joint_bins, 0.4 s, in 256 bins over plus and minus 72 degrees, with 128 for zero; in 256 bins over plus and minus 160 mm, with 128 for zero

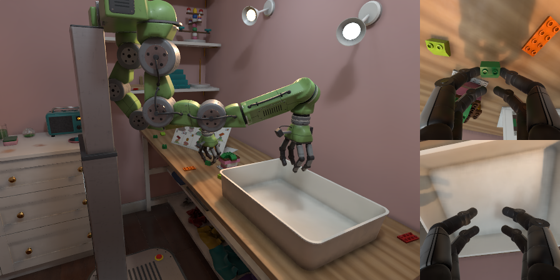R joints 30 -2 76 39 119 148 7, 482 -430 216, 0 0 -100, 14 99 0, 41, tips 18 -28 147, 18 29 147, -18 28 146, -18 -28 146. L joints -28 -29 55 76 132 116 104, 419 64 61, 19 9 -98, -43 90 0, 27, tips 18 21 147, 18 -22 147, -18 -13 144, -18 14 144. Torso joints 736. Base. Camera -176 -1011 562, 46 84 -31, 88 -47 3

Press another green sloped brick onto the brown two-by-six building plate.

128 128 128 128 128 128 128 84 128 128 128 128 128 128 128 128 128 128 128 128 130 135 139 121 109 157 142 20 128 110 118 128 153 113 128 151 116 128 105 115 128 128 128 128
